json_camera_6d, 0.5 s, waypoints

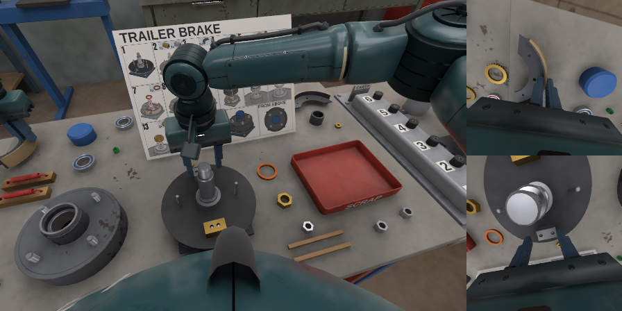R -62 19 480, 0 66 75, -97 19 -16, 50. L -533 -47 586, 0 66 75, 97 -19 17, 7. Base. Camera 452, 0 -66 -75
{"right": {"position": [-0.062, 0.019, 0.480], "rotation": [0.246, 0.726, -0.643, -0.969, 0.187, -0.160], "gripper": 0.050}, "left": {"position": [-0.533, -0.047, 0.586], "rotation": [-0.251, -0.725, 0.641, 0.968, -0.185, 0.169], "gripper": 0.007}, "base": [0.000, 0.000, 0.000]}

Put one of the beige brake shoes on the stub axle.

{"right": {"position": [0.028, -0.044, 0.504], "rotation": [-0.213, 0.732, -0.647, -0.977, -0.157, 0.144], "gripper": 0.050}, "left": {"position": [-0.453, -0.037, 0.520], "rotation": [0.409, -0.687, 0.601, 0.912, 0.310, -0.267], "gripper": 0.000}, "base": [0.000, 0.000, 0.000]}
